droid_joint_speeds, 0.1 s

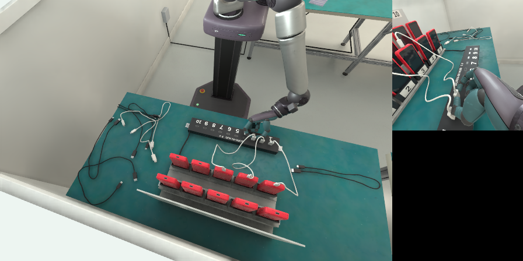R joints -36 70 13 79 101 -70 28, 579 240 46, 72 -2 -69, -5 -100 -2, 4, tips 16 32 107, 19 59 108, 7 45 62, -10 43 55, -22 42 51. Torso joints 742. Base. Camera 937 137 754, -42 -18 -89, -29 96 -6

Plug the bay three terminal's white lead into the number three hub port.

[0.00, 0.00, 0.00, 0.00, 0.00, 0.00, 0.00, 1.00, 0.000, 0.000, 0.000, 0.000, 0.000, 0.000, 0.000, 0.000, 0.000, 0.000, 0.000, 0.000, 0.000, 0.000, 0.000, 0.000, 0.000, 0.000, 0.00]
